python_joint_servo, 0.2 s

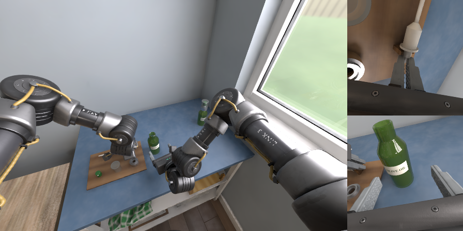R joints 87 0 -134 119 -26 -93 -25, 500 9 62, 88 33 -34, 35 -94 0, 90. L joints 98 11 -126 112 -70 -37 116, 554 166 39, 55 14 -82, 80 20 57, 5. Torso joints 702. Camera 134 -10 606, 75 -9 -66, -12 -99 0
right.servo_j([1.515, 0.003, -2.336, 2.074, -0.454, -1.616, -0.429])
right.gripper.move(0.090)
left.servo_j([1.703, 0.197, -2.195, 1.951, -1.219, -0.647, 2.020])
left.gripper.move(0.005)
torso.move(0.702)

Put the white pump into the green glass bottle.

right.servo_j([1.559, -0.100, -2.419, 1.971, -0.458, -1.526, -0.311])
left.servo_j([1.751, 0.215, -2.166, 1.998, -1.242, -0.620, 2.045])
left.gripper.move(0.000)
